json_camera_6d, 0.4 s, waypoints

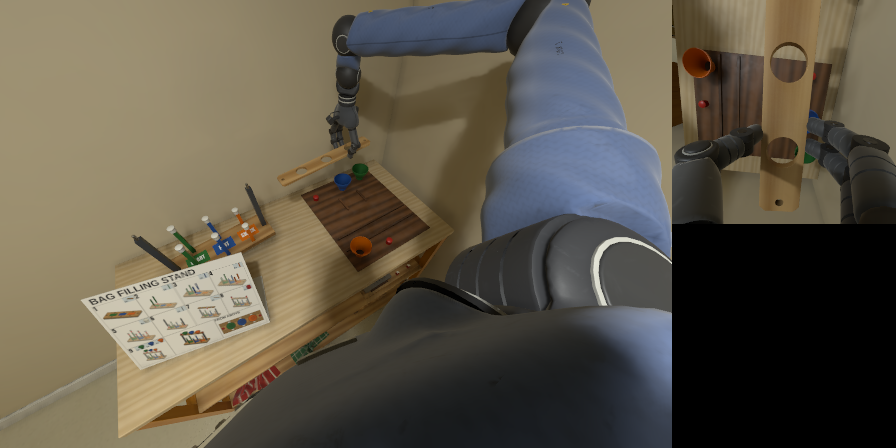R 35 -302 900, -1 61 79, -57 -66 49, 52, tips 0 -38 176, 15 37 178, -15 37 178. Base. Head -31 53. Camera 867, 0 -60 -80
{"arm": {"position": [0.035, -0.302, 0.900], "rotation": [-0.821, 0.447, -0.355, -0.571, -0.656, 0.494], "gripper": 0.052, "thumb": [0.000, -0.038, 0.176], "index": [0.015, 0.037, 0.178], "middle": [-0.015, 0.037, 0.178]}, "base": [0.000, 0.000, 0.000], "head": [-0.548, 0.923]}

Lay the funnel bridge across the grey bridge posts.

{"arm": {"position": [-0.096, -0.278, 0.826], "rotation": [-0.808, 0.449, -0.382, -0.589, -0.641, 0.491], "gripper": 0.037, "thumb": [0.000, -0.016, 0.171], "index": [0.015, 0.019, 0.174], "middle": [-0.015, 0.019, 0.174]}, "base": [0.000, 0.000, 0.000], "head": [-0.549, 0.923]}
